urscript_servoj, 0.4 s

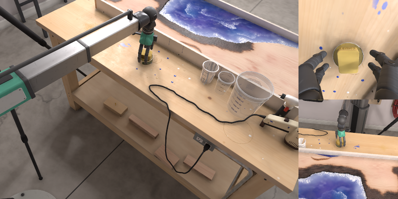R joints -40 233 262 0 -90 -28, 800 623 964, 0 0 -100, 37 93 0, 108, tips 18 -62 147, 18 62 146, -18 62 146, -18 -62 147. Torso joints 880. Camera 616 -393 1870, 14 60 -79, 99 -12 9
servoj([-0.6939, 0.233, 0.262, -0.0009, -1.5712, -0.4931])
rq_move(37)
set_thumb([0.018, -0.062, 0.147])
set_index([0.018, 0.062, 0.146])
set_middle([-0.018, 0.062, 0.146])
set_ring([-0.018, -0.062, 0.147])
set_torso([0.880])

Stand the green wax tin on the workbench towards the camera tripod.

set_thumb([0.018, -0.062, 0.146])
set_index([0.018, 0.062, 0.147])
set_middle([-0.018, 0.061, 0.147])
set_torso([0.862])
